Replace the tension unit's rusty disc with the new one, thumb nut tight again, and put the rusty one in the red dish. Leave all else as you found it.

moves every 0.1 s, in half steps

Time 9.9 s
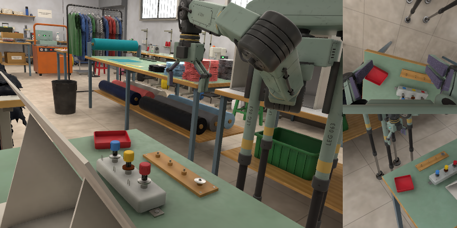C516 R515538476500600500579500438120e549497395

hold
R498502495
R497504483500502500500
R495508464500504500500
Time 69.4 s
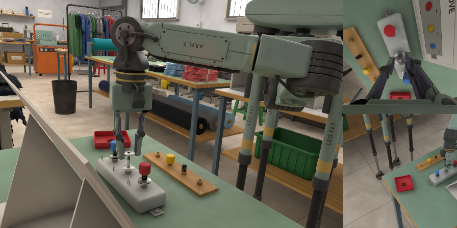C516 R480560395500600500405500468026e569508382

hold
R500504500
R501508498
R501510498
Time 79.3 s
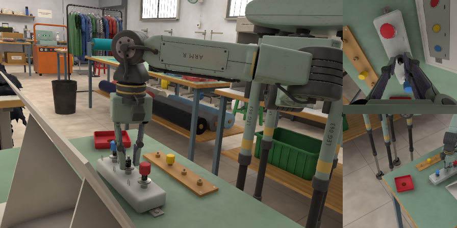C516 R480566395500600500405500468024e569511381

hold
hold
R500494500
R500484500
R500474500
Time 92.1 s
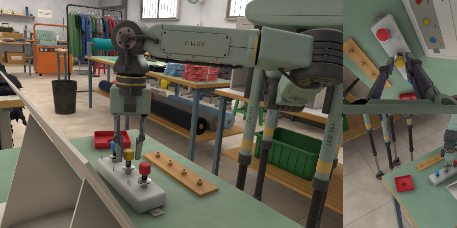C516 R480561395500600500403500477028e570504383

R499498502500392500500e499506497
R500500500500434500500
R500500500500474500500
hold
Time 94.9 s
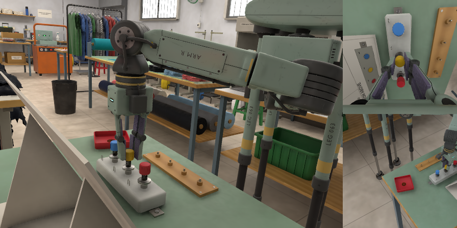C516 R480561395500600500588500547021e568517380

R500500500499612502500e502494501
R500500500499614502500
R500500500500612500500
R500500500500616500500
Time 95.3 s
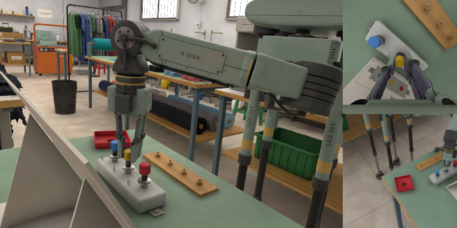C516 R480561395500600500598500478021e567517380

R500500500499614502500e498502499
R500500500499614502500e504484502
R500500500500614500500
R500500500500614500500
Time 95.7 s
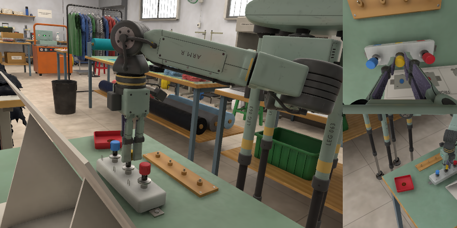C516 R480561395500600500551500414021e568516380

R500500500500608500500
R500500500500570500500
R500500500500528500500
hold
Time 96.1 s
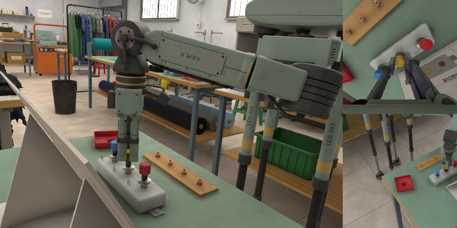C516 R480561395500600500502500400021e567518380

hold
R500500500500500500510
R500500500502500501507
hold
hold
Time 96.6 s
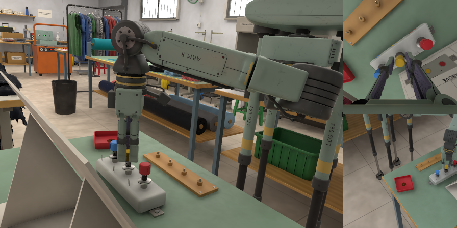C516 R480561395500600500502500400028e567519380

R500500500500492500500
R500500500500454500500
R500500500500414500500
R500500500500390500500
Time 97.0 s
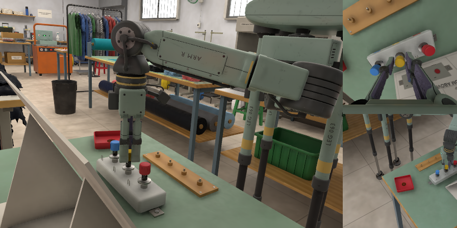C516 R480562395500600500532500405028e568517380

R500500500500386500500
R500500500500384500500
R500500500500386500500
R500500500500386500500
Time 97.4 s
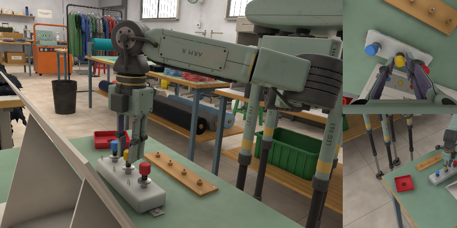C516 R480561395500600500591500459028e568513380

R500500500500386500500e504472506
R498498499500388500500
R500500500500386500500
R500500500502386501500
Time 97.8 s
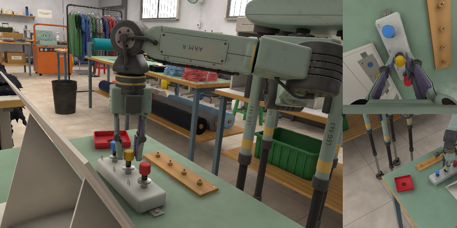C516 R480561395500600500592500539028e569508382

R501500498500388500500
R501498498500384500500
R500500500500386500500e503490504
R500500500499386502500e503502499
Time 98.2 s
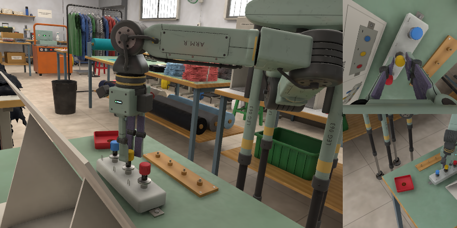C516 R480561395500600500534500594028e569504383

R500502500500386500500
R500500500500388500500e501504498
R500498500500386500500
R500500500500386500500e504494502
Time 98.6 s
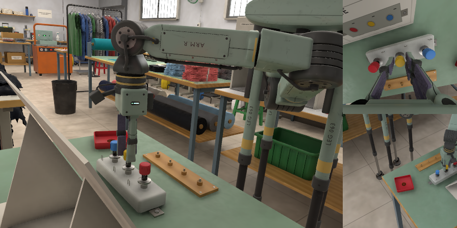C516 R480562395500600500455500589028e570504383

R500500500500388500500e501504498
R502500501500386500500e501506498
R500502500500386500500e502498501
R500500500500384500500e501504498
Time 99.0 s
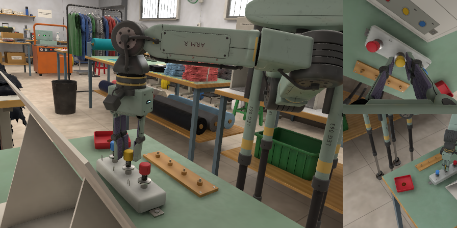C516 R480562395500600500404500529028e570504383

R500500500500386500500
R500500500500384500500e501494503
R500500500500394500500e501506498
R500500500500432500500
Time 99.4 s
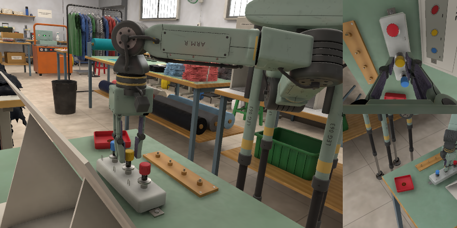C516 R480561395500600500413500450028e570504383

hold
R500500500500496500500
R499500502500500500487
R500500500
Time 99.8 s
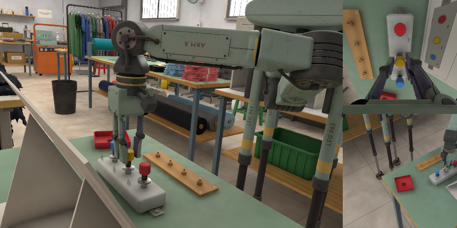C516 R480562395500600500420500441028e570504383

hold
hold
hold
hold
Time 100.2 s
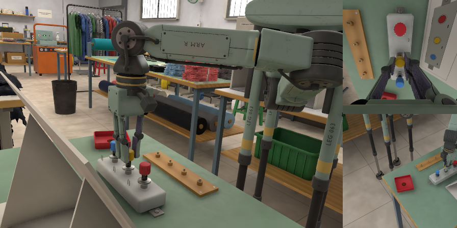C516 R480562395500600500420500441021e570504383

R500500500500508500493
R500500500500546500504
R500500500500588500500e497526492
R500500500500610500500
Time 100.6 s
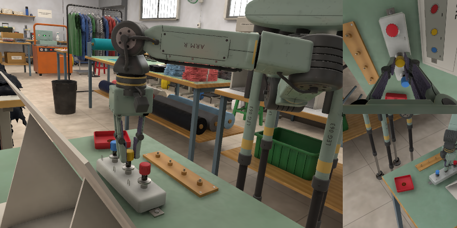C516 R480562395500600500405500469021e569507382

R500500500500612500500
R500500500500614500500
R500500500500614500500
R500500500500616500500
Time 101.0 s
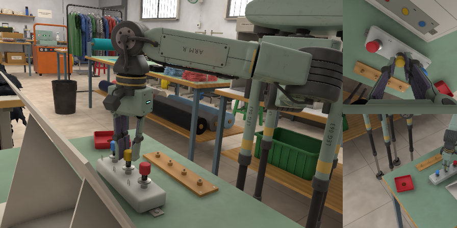C516 R480562395500600500408500539021e569512381

R500500500500612500500
R500500500500614500500
R500500500500614500500
R500500500500616500500
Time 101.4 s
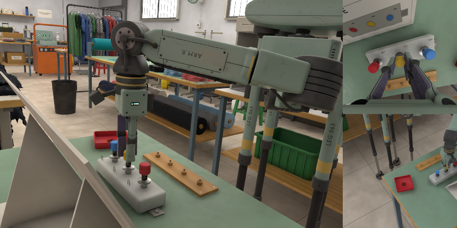C516 R480562395500600500474500597021e568515380

R500500500500616500500
R500500500500616500500e502494501
R500500500500616500500
R500500500500614500500
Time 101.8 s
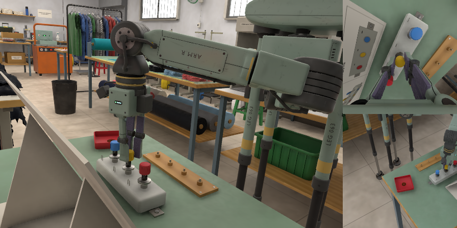C516 R480562395500600500554500584021e568516380

R500500500500614500500
R500500500500616500500e504496500
R500500500500616500500e504486502
R501500498500612500500
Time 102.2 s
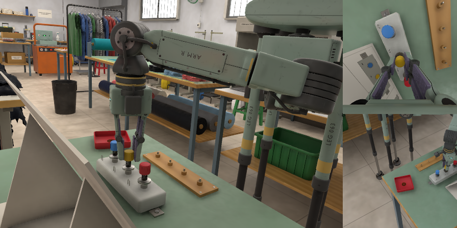C516 R480562395500600500598500519021e568516380

R500500500500614500500
R500500500500616500500
R500500500500614500500e504490502
R500500500500616500500
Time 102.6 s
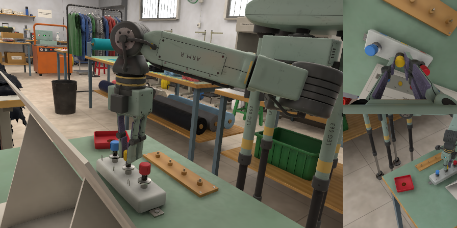C516 R480562395500600500581500442021e567517380

R501500498500616500500
R500500500500616500500
R500500500500608500500
R500500500500566500500
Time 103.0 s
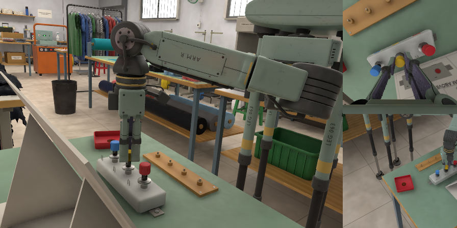C516 R480562395500600500513500401021e567519380

R500500500500526500500
hold
hold
R500500500500500500510
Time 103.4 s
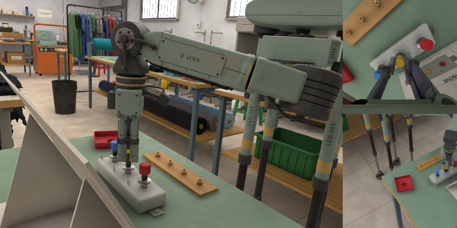C516 R480562395500600500502500400021e567519380

R500500500500500500507
hold
hold
R500500500500492500500
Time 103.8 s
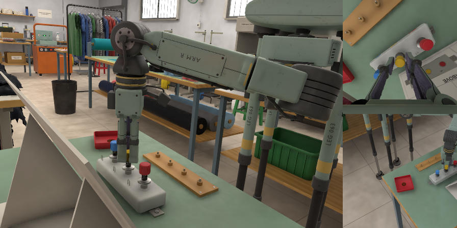C516 R480562395500600500502500400028e567519380

R500500500500454500500
R500500500500412500500
R500498500500390500500
R500498500500388500500
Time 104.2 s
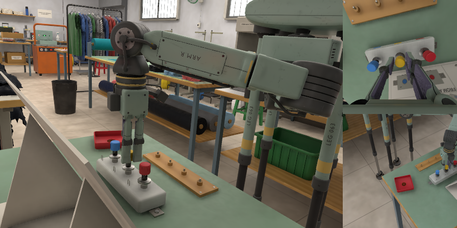C516 R480562395500600500551500414028e567517380

R498500499500386500500
R501500498500384500500
R501500498499386502500
R500500500499386502500
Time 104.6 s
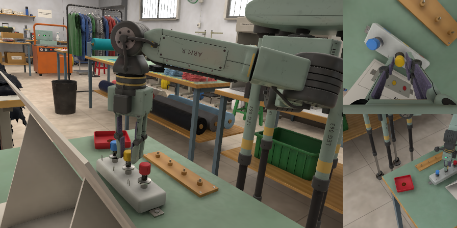C516 R480562395500600500595500469028e569513381

R500500500500388500500
R500500500500386500500
R500500500500384500500e505468509
R500498500502386501500
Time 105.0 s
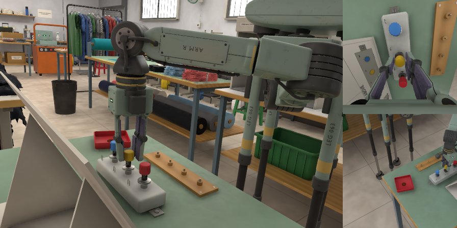C516 R480562395500600500582500557028e569508382

R500500500502388501500
R501500498500388500500
R500500500500386500500e502496501
R500500500500384500500e501504498
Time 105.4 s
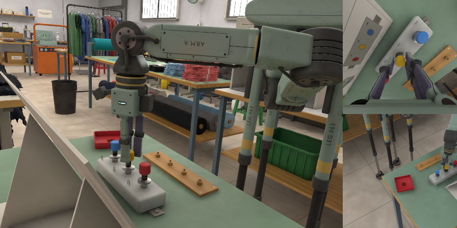C516 R480562395500600500516500599028e570504383

R500502500500384500500e500502500
R500500500500386500500e501504498
R500498500500386500500
R500500500500384500500e502494501
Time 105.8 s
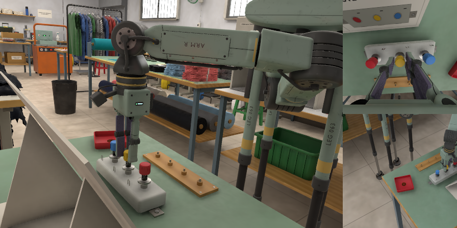C516 R480562395500600500439500579028e570504383

R500500500500384500500e501506498
R502500501500384500500
R500500500500384500500e501504498
R500498500500384500500e499506497
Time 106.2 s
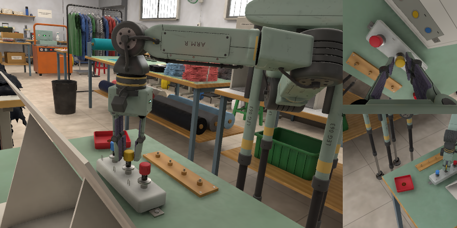C516 R480562395500600500400500508028e570504383

R500500500500388500500
R500502500500392500500
R500500500500430500500
R500500500500474500500
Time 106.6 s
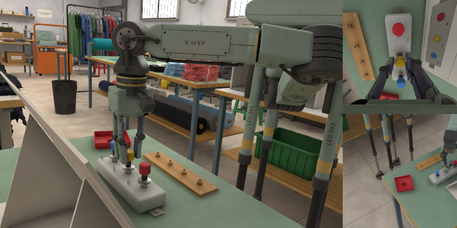C516 R480562395500600500417500445028e570502384

R500500500
R500500500500500500487
hold
R500500500
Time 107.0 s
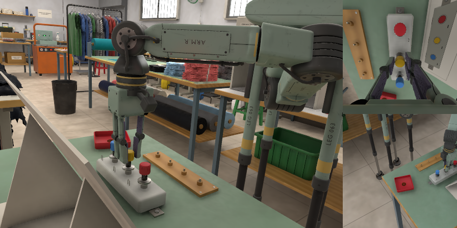C516 R480562395500600500420500441027e570501384

hold
hold
hold
R500500500500508500493
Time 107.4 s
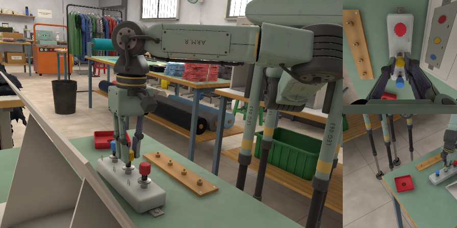C516 R480562395500600500420500441021e570501384

R500500500500546500504
R500500500500586500500
R500500500500608500500
R500500500500614500500
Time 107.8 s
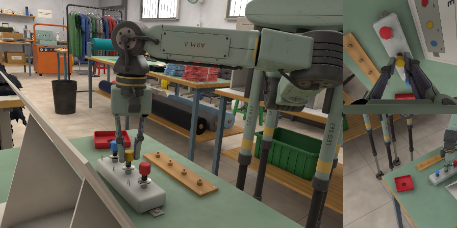C516 R480562395500600500402500478021e570505383

R500500500500614500500
R500500500500616500500e495532491
R500500500500614500500
R500500500500614500500
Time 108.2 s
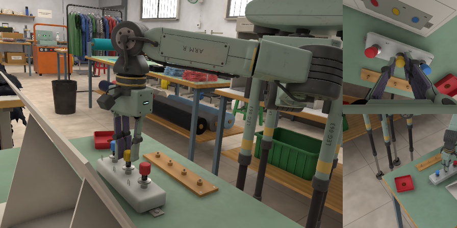C516 R480562395500600500417500556021e569511381

R500500500500614500500
R500500500500614500500
R502500501500616500500
R502500501500616500500
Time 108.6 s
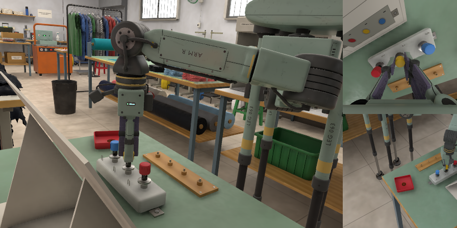C516 R480562395500600500494500600021e568515380

R502500501500616500500
R502500501500616500500
R502500501500614500500e496502500
R500500500498612499500e499492502
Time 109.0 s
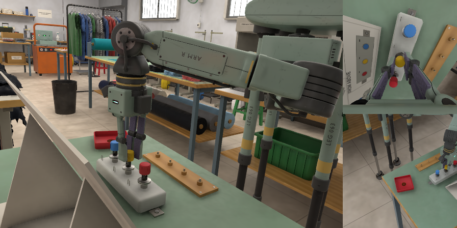C516 R480562395499600500569500572021e568517380

R501500498498614499500
R501500498498616499500
R501500498501612498500
R501500498501616498500e501488503
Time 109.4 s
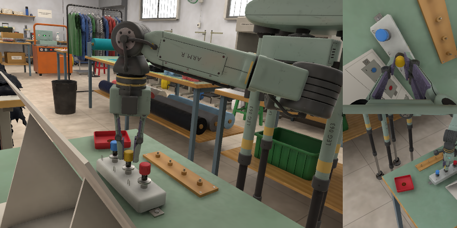C516 R480562395500600500600500499021e567518380

R501500498498614499500
R501500498498612499500
R501500498498614499500
R501500498498616499500
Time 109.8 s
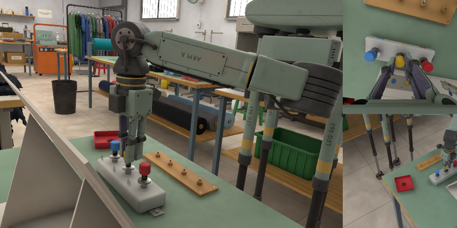C516 R480562395500600500567500426021e568518380

R501500498500614500500
R501500498500604500500
R500500500498570499500
R500500500498528499500
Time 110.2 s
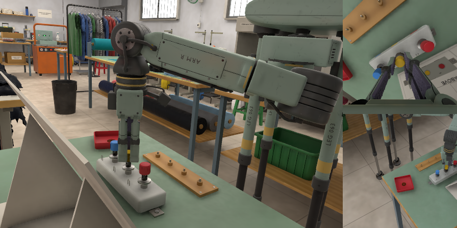C516 R480562395500600500507500400021e567521379

hold
hold
R500500500499500502510
R500500500500500500507
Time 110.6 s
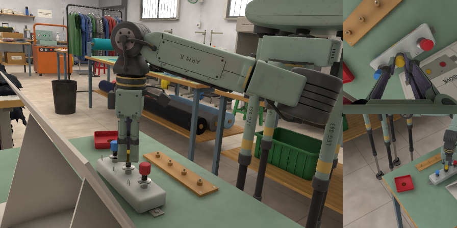C516 R480562395500600500502500400022e567521379

hold
hold
R500500500499492502500
R500500500499454502500
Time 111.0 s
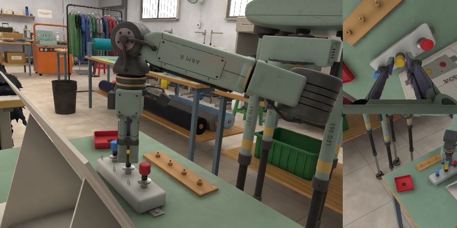C516 R480562395500600500503500400028e567521379

R498500499500412500500
R498500499500390500500
R500500500500388500500
R502500501500386500500
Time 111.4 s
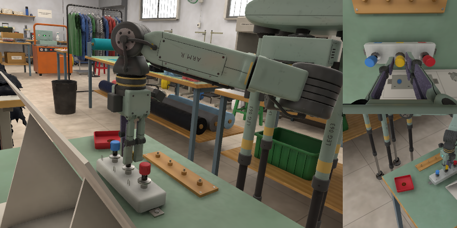C516 R480562395500600500567500425028e568518380

R500500500500384500500
R500500500500384500500
R500500500502388501500
R500500500502388501500
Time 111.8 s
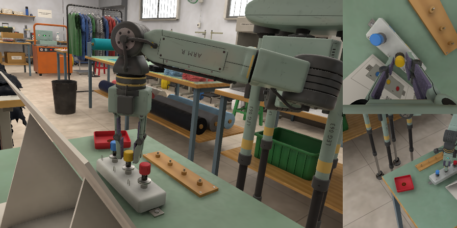C516 R480562395500600500600500498028e568514380

R501500498500384500500
R500498500500384500500
R500498500500384500500
R500500500500388500500
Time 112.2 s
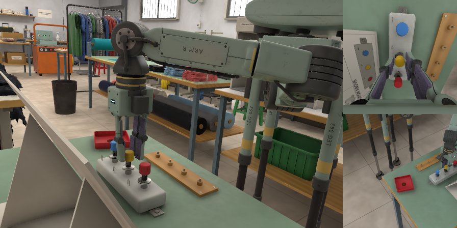C516 R480562395500600500570500572028e569510381

R499500497500384500500
R500500500500388500500
R500500500499388502500
R502500501500384500500e503488504
